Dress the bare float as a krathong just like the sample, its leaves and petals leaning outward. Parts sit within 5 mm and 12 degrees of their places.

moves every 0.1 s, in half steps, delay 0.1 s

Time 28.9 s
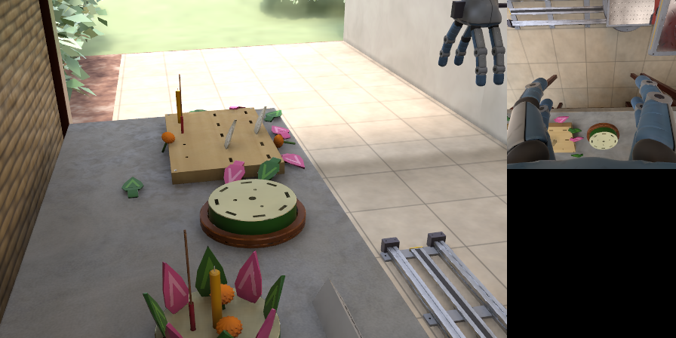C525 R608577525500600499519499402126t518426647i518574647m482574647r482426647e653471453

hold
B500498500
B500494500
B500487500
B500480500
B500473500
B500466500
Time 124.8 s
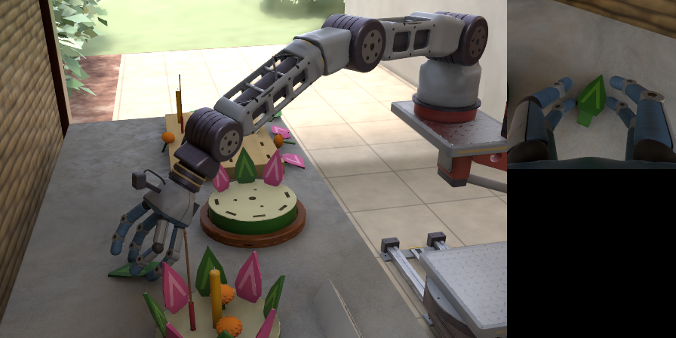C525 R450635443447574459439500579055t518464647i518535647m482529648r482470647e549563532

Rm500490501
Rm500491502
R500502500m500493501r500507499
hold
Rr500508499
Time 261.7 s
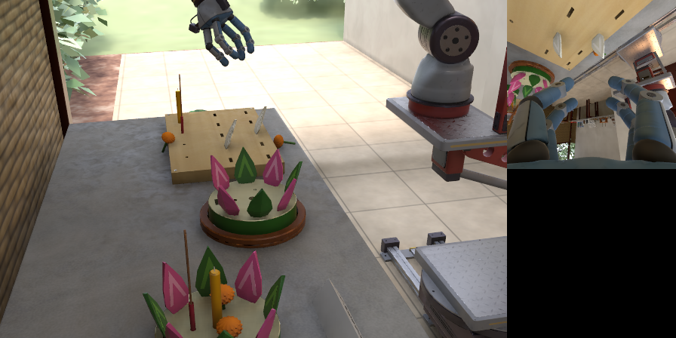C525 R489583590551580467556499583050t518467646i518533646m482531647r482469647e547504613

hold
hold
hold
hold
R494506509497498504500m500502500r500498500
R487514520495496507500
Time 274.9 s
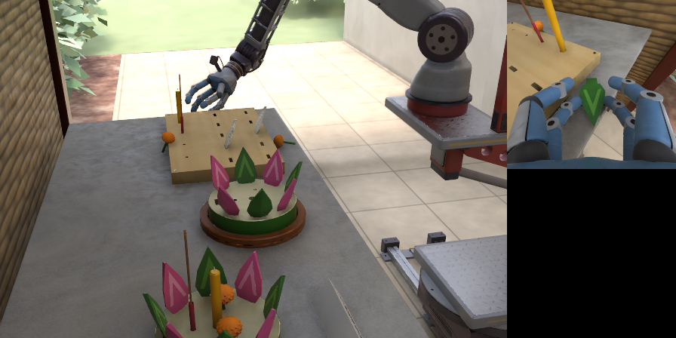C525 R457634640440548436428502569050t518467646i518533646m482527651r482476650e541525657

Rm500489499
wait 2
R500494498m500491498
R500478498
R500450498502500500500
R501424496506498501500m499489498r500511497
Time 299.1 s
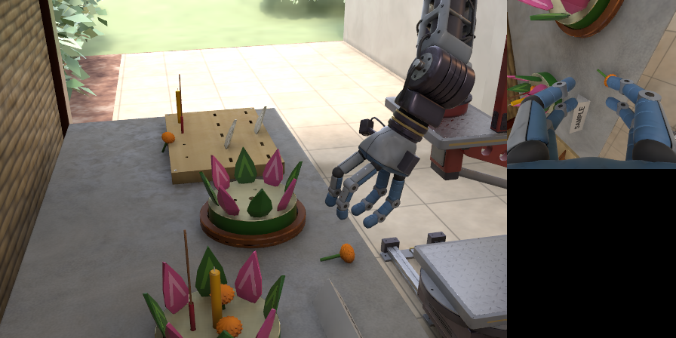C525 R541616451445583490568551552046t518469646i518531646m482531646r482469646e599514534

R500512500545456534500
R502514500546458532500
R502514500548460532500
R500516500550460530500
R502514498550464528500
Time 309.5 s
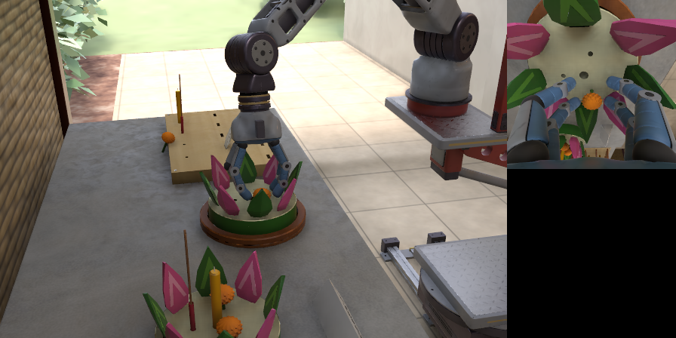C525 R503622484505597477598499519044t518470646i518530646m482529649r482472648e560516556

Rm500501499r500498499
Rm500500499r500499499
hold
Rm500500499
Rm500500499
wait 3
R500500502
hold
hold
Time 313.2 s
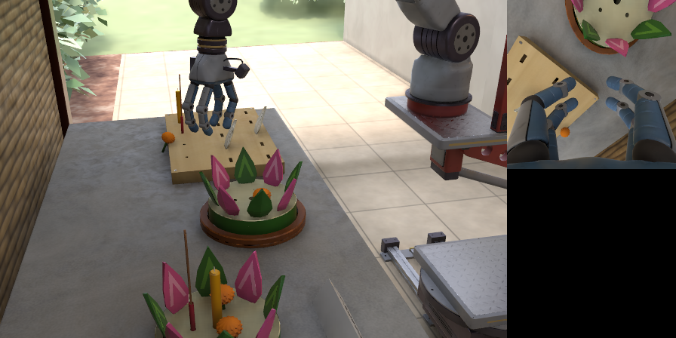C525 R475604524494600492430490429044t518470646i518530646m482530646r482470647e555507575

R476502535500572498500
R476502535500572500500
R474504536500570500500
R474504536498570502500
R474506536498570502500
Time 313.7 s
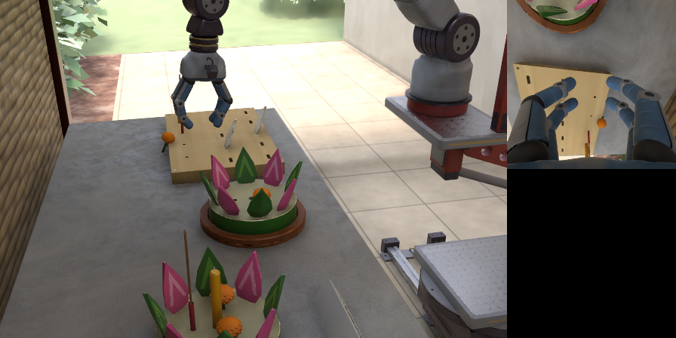C525 R470605532492600497403491477044t518470646i518530646m482530646r482470647e553508577

R476504537498572502500
R474506534498572502500
R474506534497570504500
R474508536495570503500
R474506538495570503500
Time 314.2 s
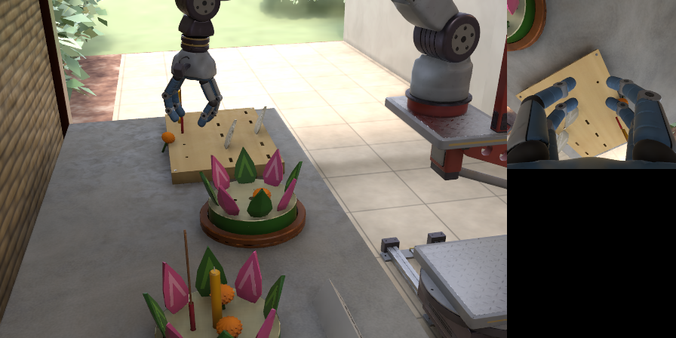C525 R463606542489599501408489537044t518470646i518530646m482530646r482470647e550510580

R474506538495572503500
R474506538495572505500
R471508540495570505500
R471510540495570505500
R471510540495570507500
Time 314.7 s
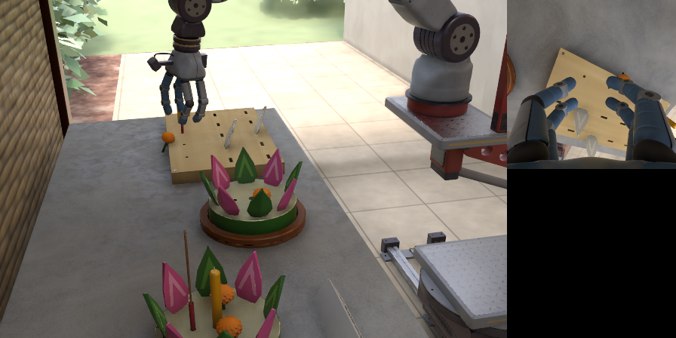C525 R457608551487599504447489584044t518470646i518530646m482530646r482470647e546512584

R471510542494570509500
R469512542492570509500
R466514545493570507500
R466514547492570509500
R468518546492564509500
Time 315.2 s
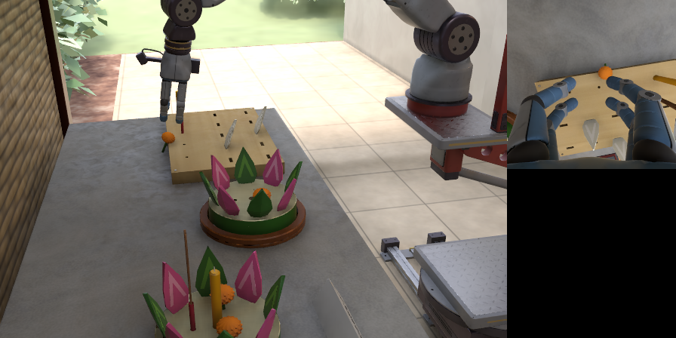C525 R448611564484598509511493599044t518470646i518530646m482530646r482470647e542515588

R469518544494558509500
R474520536495548507500
R481520529495538505500
R487516520497526504500
R492514509498516502500
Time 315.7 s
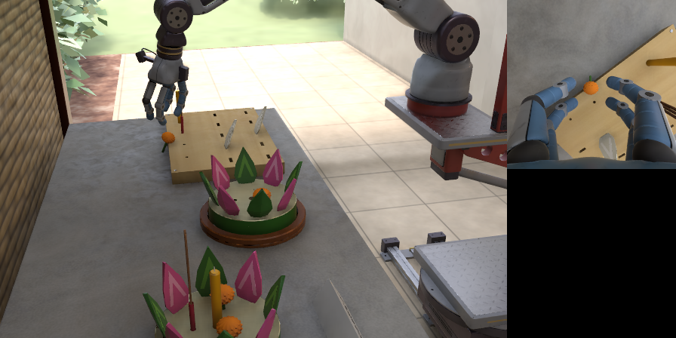C525 R443615572482598511547499588044t518470646i518530646m482530646r482470647e538519591

R498508502500508502500
hold
hold
hold
hold
R498504500498496500500
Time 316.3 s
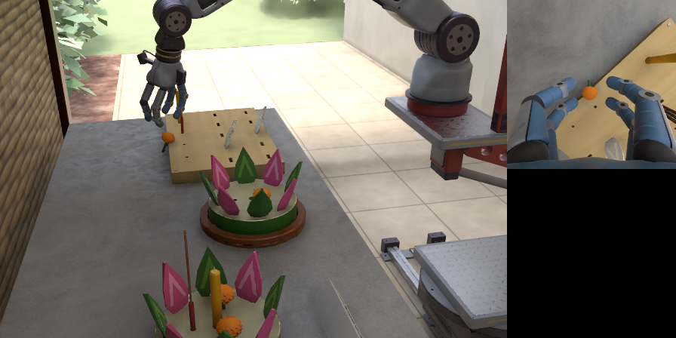C525 R442617573482598511552500586044t518470646i518530646m482530646r482470647e538520591

R494512497496492499500
R492524497496488497500
R492534497496486497500
R494538499
R498534500498496500500
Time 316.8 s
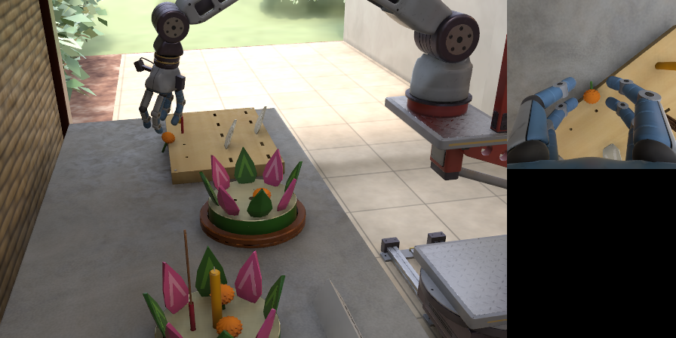C525 R441624572482598507544501590044t518470646i518530646m482530646r482470647e535523591

R500524500
R500514500
R500508500
hold
hold
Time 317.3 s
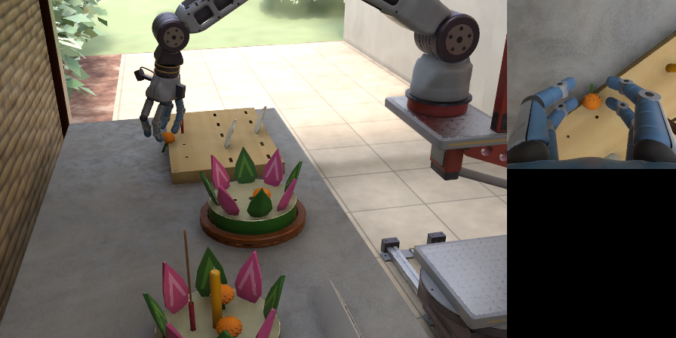C525 R441626572482598507544502590044t518470646i518530646m482530646r482470647e535525591

hold
Rm500497501r500503501
hold
Rm500497501r500503501
Rm500497501r500503501
Rm500497501r500503501
Rm500497501r500504501
Rm500496500r500504500
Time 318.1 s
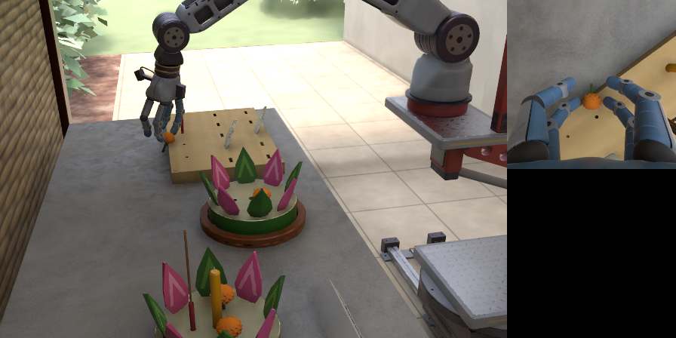C525 R441626572482598507544502590044t518470646i518530646m482525648r482475649e535525591

Rm500495500r500505500
Rm500495500r500505499
Rm500495500r500505499
Rm500495500r500505500
Rm500494500
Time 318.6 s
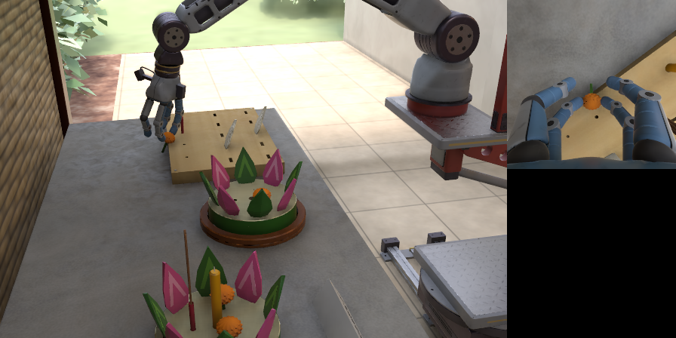C525 R441626572482598507544502590044t518470646i518530646m482522649r482478649e535525591

Rm500494499
R500494500r500505499
R500484500
R500460500500498500500m500495499
R500432500502496500500
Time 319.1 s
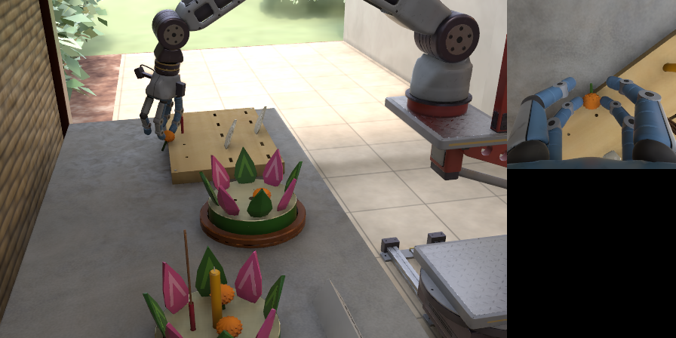C525 R441621572482598507543502590044t518470646i518530646m482521650r482478650e535523591

R508410491504488499500
R518402477507476495500
R534404455509464491500
R549412435512454490500
R562428417514448488500
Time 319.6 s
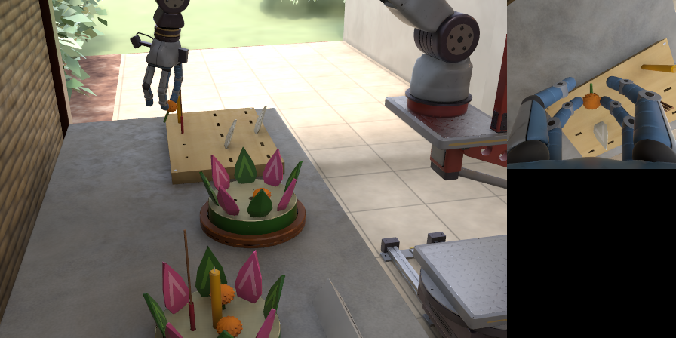C525 R448598562485598509517493598044t518470646i518530646m482521650r482478650e543514588

R568444408514444486500
R570462404515442484500
R572472402515440484500
R574484403513440484500
R574490403511440483500
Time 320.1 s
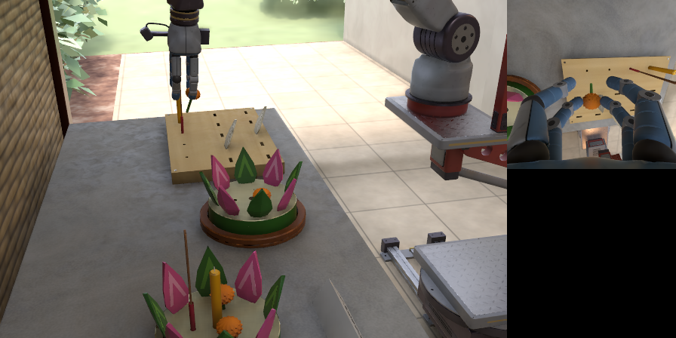C525 R466590538492599515465483592044t518470646i518530646m482521650r482478650e551511576

R572498404511440482500
R572504402511438482500
R573514400509440481500
R573518400507442481500
R573528400507442479500
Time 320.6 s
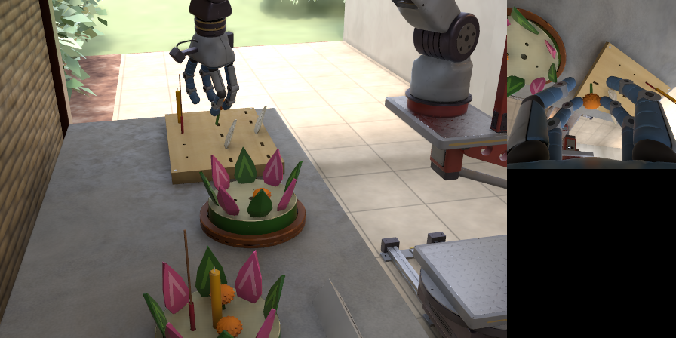C525 R482592516497598520425485564044t518470646i518530646m482521650r482478650e556515562

R574538403505444479500
R570550408505450481500
R559560420503456484500
R544568438502464486500
R528566462502474490500
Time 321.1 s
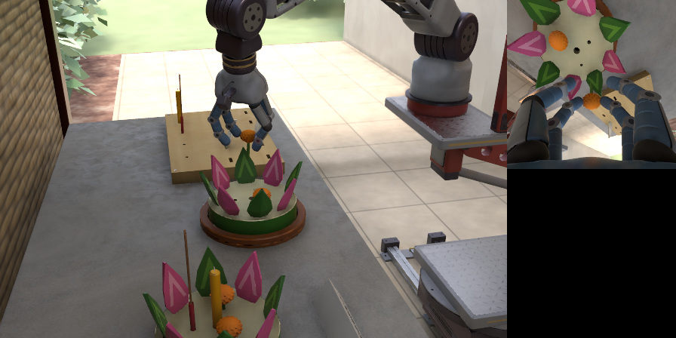C525 R498604494503597524404497527044t518470646i518530646m482521650r482478650e559527547

R513558482501484494500
R505540493
R500522498
hold
R500502502
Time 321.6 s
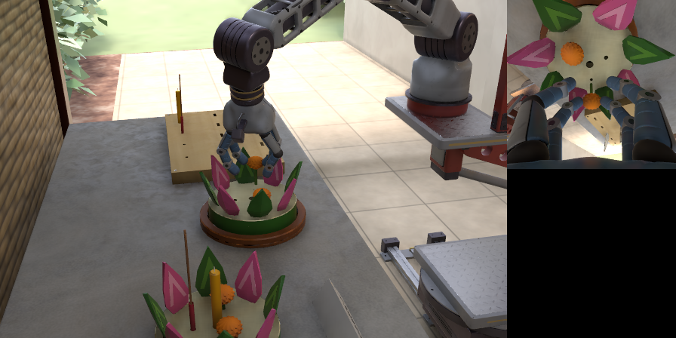C525 R499613492504597525402499520044t518470646i518530646m482521650r482478650e559531545

hold
hold
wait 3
R500502498
R499506496
R499508494
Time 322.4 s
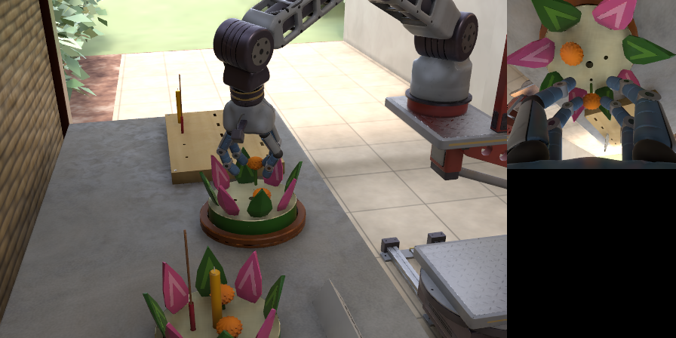C525 R499614491504597524402499520044t518470646i518530646m482521650r482478650e559531545

R499508494498500502500
R501508496
R500506500
R500506502
R499506504
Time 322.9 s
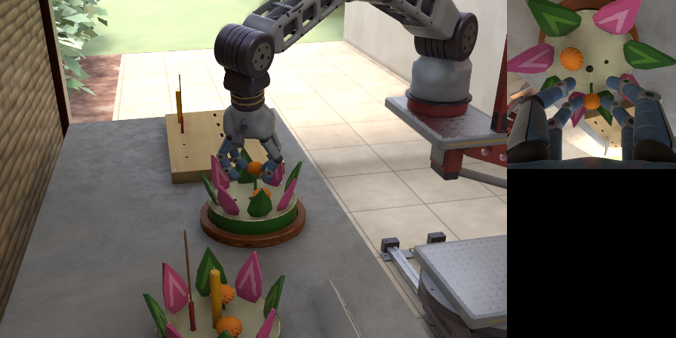C525 R499616491503597523402499520044t518470646i518530646m482521650r482478650e559532544

R501508504
R500510502
R500510500
R500512498
R500510500
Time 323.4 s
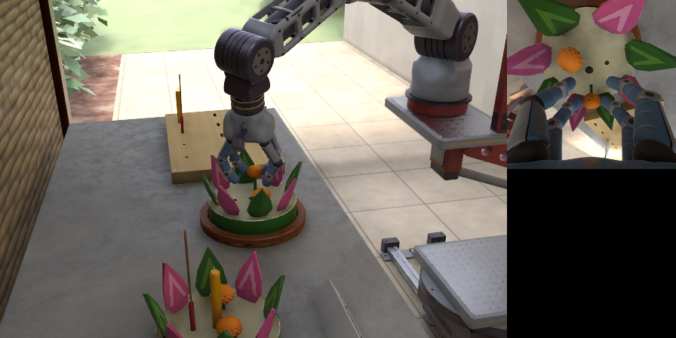C525 R499618491503597523402499520044t518470646i518530646m482521650r482478650e558532544

R500510500
R500510500
R500510498
R500512500
R500512500
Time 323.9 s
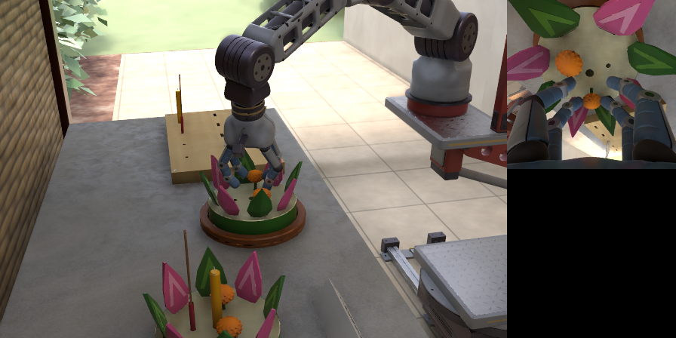C525 R499621491503597523402499520044t518470646i518530646m482521650r482478650e558533544

R500510500
R500498500
hold
hold
hold
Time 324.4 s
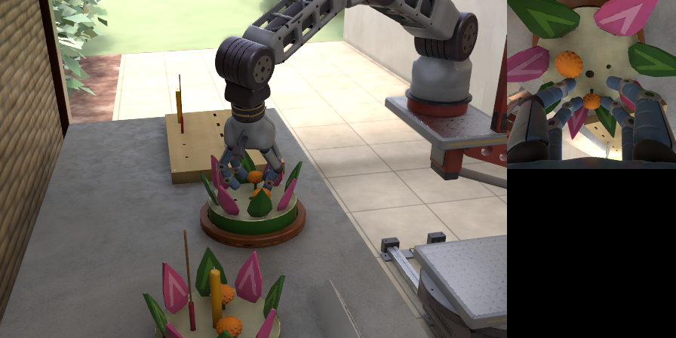C525 R499621491503597523402499520044t518470646i518530646m482521650r482478649e558533544

hold
hold
R500500502
R498504502
R498506502
hold
hold
R500500500
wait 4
R500500502
Rm500505500r500494500
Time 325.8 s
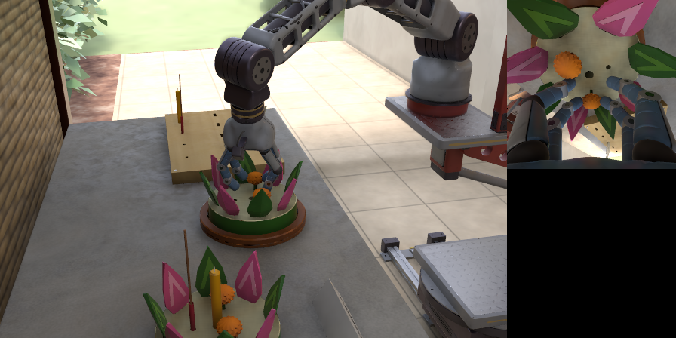C525 R499621491503597523402499520044t518470646i518530646m482521650r482478650e558534544

Rr500495500
Rr500495500
Rm500503499r500497499
Rm500503499r500498499
Rm500503499r500498499
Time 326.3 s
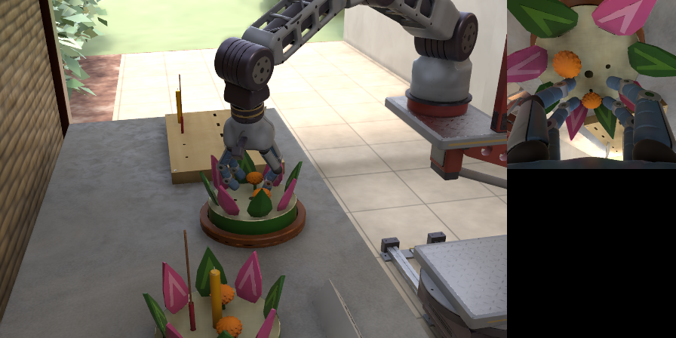C525 R499621491503597523402499520044t518470646i518530646m482527649r482472649e558534544

Rm500503499r500499499
Rr500500499
Rm500500499
Rm500499499r500501499
Rm500499499
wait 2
R500488500m500503499r500497499
R500472502
R496448510m500502500r500498500
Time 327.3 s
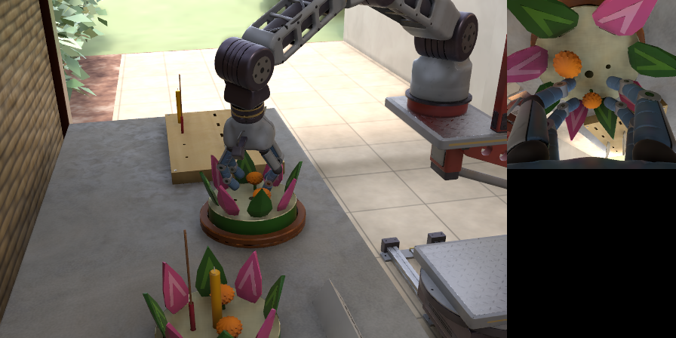C525 R499620491503597524402499520044t518470646i518530646m482529646r482471646e558533544

R491430521498500502500
R477416545496502501500
R464412571494502501500
R453416594494502501500
R449422603494504501500
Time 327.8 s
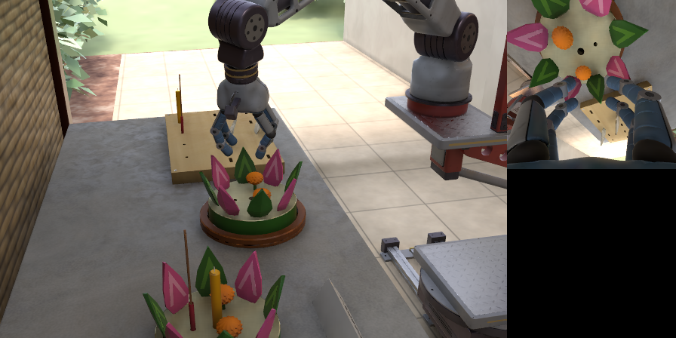C525 R493599505502598519402498521044t518470646i518530646m482530647r482470647e559518556

R446434609494504501500
R443440612491504503500
R443446616491504503500
R440452620491504503500
R440460620492504501500
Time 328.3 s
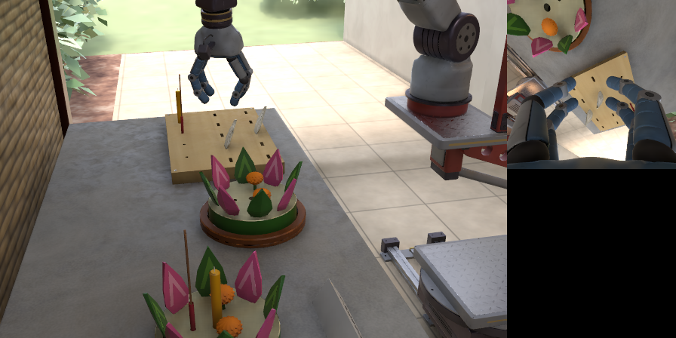C525 R479585533501599512403498525044t518470646i518530646m482530647r482470647e557505575

R440464620491504503500
R440472622491504503500
R440478624491504503500
R437486626492504501500
R437494626492504501500
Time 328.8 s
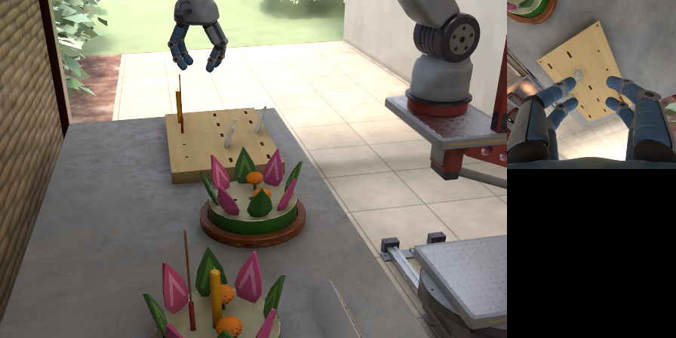C525 R465578563500600504404499528044t518470646i518530646m482530647r482470647e553502592

R437508626491504503500
R438520622491504503500
R441540616493502503500
R447558605494502501500
R458574584494504501500
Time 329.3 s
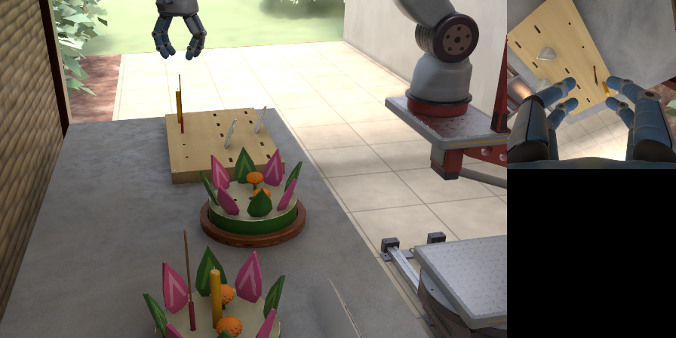C525 R451583591498600497405499531044t518470646i518530646m482530647r482470647e544508606

R468584562
R482582538498502502500
R491572521498500502500
R497550508
R498534502
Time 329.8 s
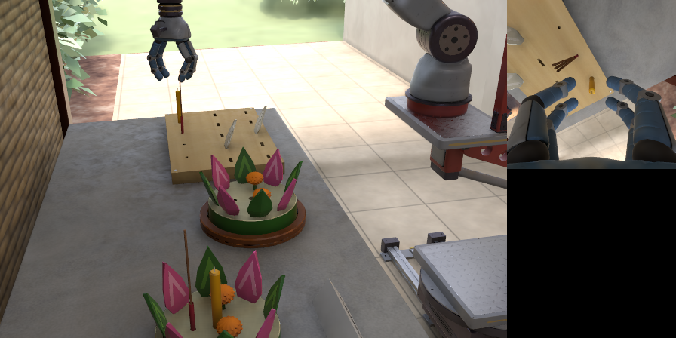C525 R446603603498600494405500533044t518470646i518530646m482530647r482470647e538515611

R500514500
hold
hold
hold
hold
R500506500498502500500t500503500i500497500m500496500r500504500
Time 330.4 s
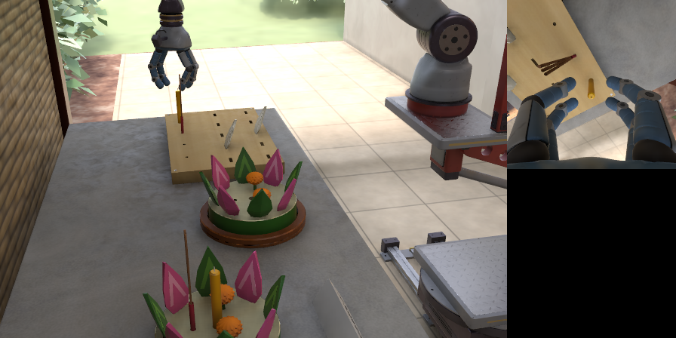C525 R446605603498600494405500533044t518470646i518530646m482530647r482470647e538515611

R500516498t500505500i500496500m500495500r500505500
R502532498i500496500m500495500r500505500
R502540498t500505500i500496500m500495500r500505500
R502542500i500496500m500496500r500504500
R500538500t500501500i500498500
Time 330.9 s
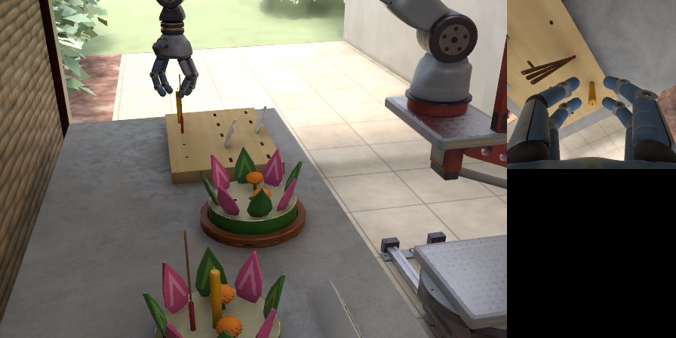C525 R446613602498600493406500533031t518477646i518524646m482523647r482477647e536517611

R500526500t500507498i500490498m500489497r500511497
R498516500t500501500i500499500m500499500r500501500
R500506500t500504499i500495499m500495499r500505499
Rt500497501i500503501m500504501r500495501
hold
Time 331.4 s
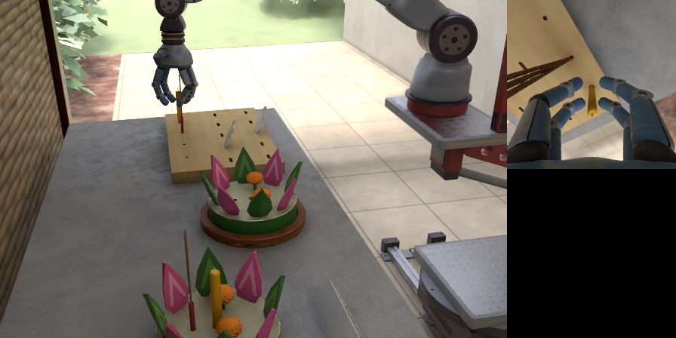C525 R446616602498600493406500533023t518481646i518519645m482518646r482482646e535519611

Ri500503501m500504501
hold
Rm500492499r500508499
Rm500490497r500510497
Rm500490496r500510496
Rm500490496r500510496
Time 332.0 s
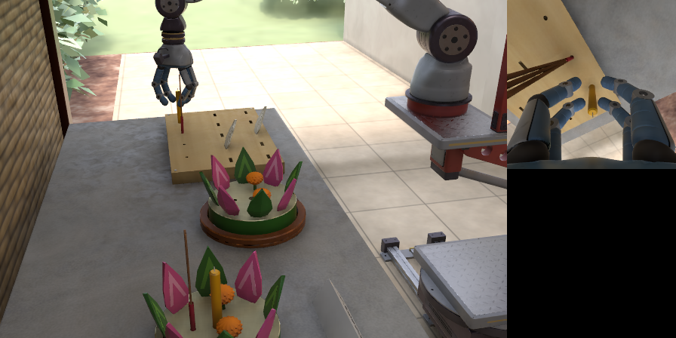C525 R446616602498600493406500533028t518478646i518522646m482514645r482486644e535519611

Rm500490496r500510496
hold
hold
Rm500491496r500509496
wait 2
R500494500
R500486500
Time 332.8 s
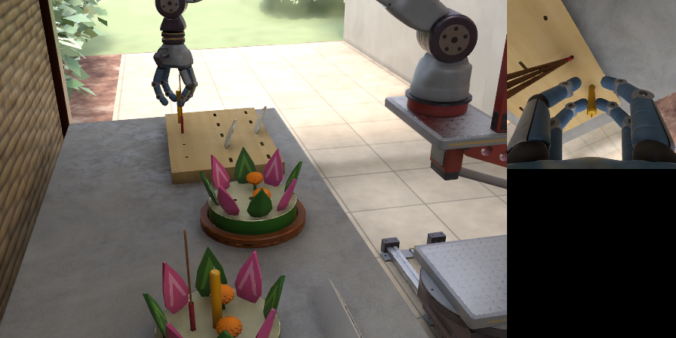C525 R446616602498600493406500533028t518478646i518522646m482513644r482487643e535518611

R500474500
R500468500
R500466500
R500464500
R500446498500502500500
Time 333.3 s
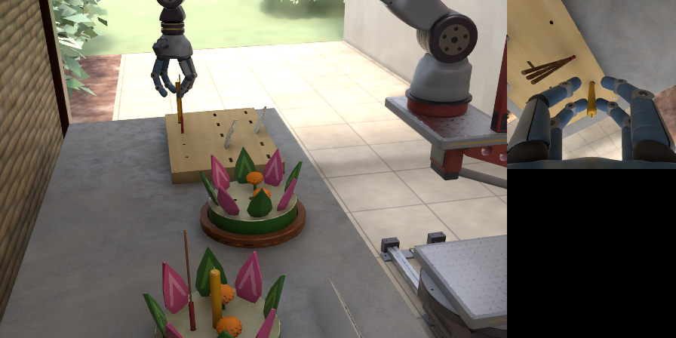C525 R446609602498600493406500533028t518478646i518522646m482513644r482487643e537516611

R503422494
R508394485500502500500
R512380474500504498500
R519374458500504500500
R527380444500504500500
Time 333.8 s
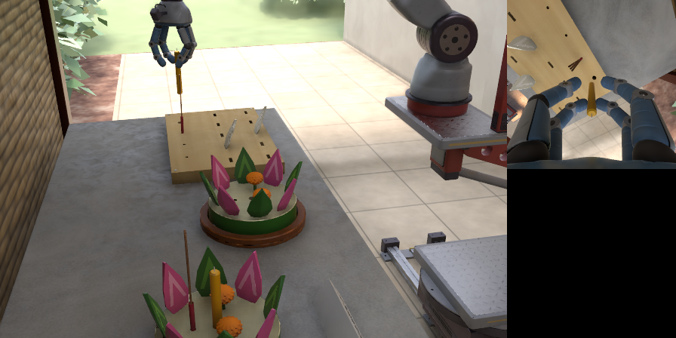C525 R449580596497600493407500536028t518478646i518522646m482512644r482487643e543508609

R536388429500504500500
R537398419500506498500
R543410408500506498500
R546420400500506500500
R550432393498506500500
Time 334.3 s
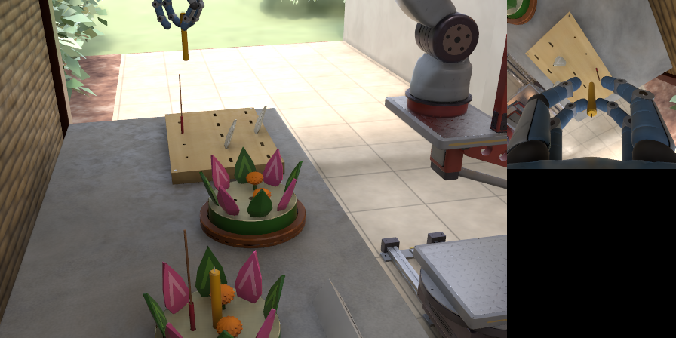C525 R458558576497600494408500540028t518478646i518522646m482512644r482487643e552501600

R553446387498506500500
R555458383500506500500
R558466380500506500500
R556480377500506498500
R558490376498506500500
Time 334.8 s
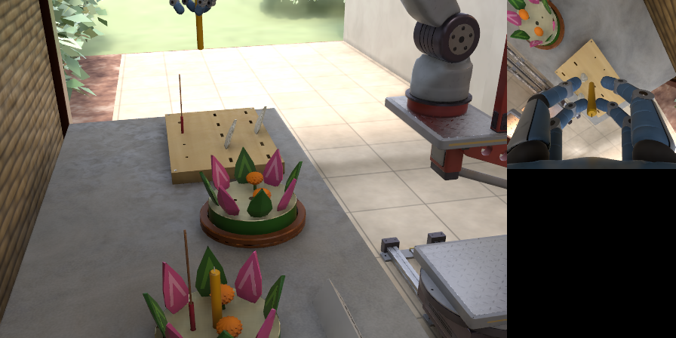C525 R472548544497600494411500546028t518478646i518522646m482512644r482487643e559498588

R556504375498506500500
R558512378498506500500
R554528377500506500500
R556538381500506500500
R553554387500506500500
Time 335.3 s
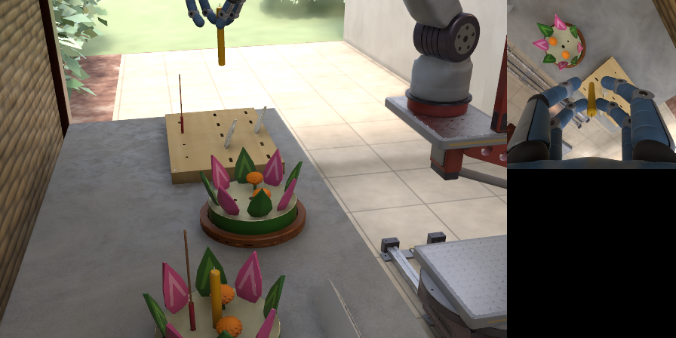C525 R484552516496600494413499550028t518478646i518522646m482512644r482487643e564500574

R550566393498506500500
R544582402498504500500
R541596411500504500500
R534608426500504500500
R528616440498504500500
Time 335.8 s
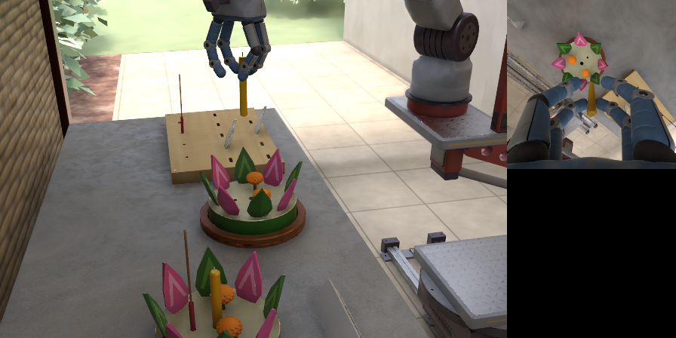C525 R495574492496600495415499553028t518478646i518522646m482512644r482487643e566507561

R519616458498504500500
R513608472500504500500
R506592485
R503574492498502500500
R500550498
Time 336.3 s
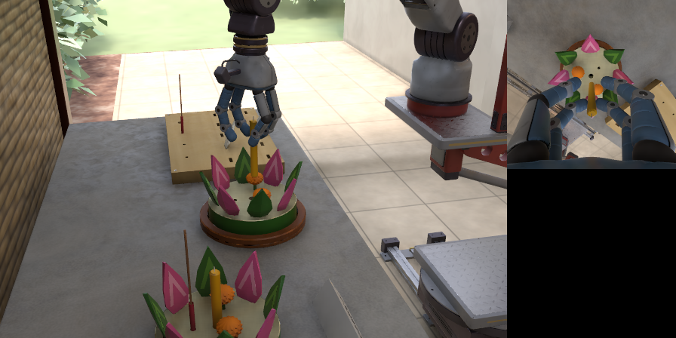C525 R498599485496600495417500556028t518478646i518522646m482512644r482487643e564513555

R500530500
R500514500
hold
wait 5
R498502500
R497506495
